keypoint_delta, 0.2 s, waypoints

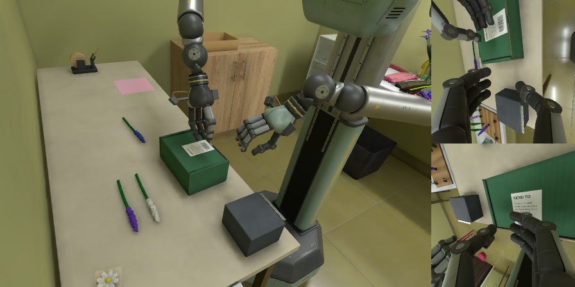R 16 452 662, 23 87 -44, -40 50 77, 23, tips 0 -21 144, 23 20 146, 0 20 146, -23 20 146. L 141 433 593, -62 78 -8, 75 62 25, 44, tips 0 32 145, 23 -30 147, 0 -30 147, -23 -30 146. Base. Camera 602, 6 59 81, 100 -10 0

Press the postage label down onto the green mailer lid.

R508545493498502503502497496t500500501i500499500m500499500r500499500 L500500501502502499497496496t500500500i500500500m500500500r500500500 B500500500
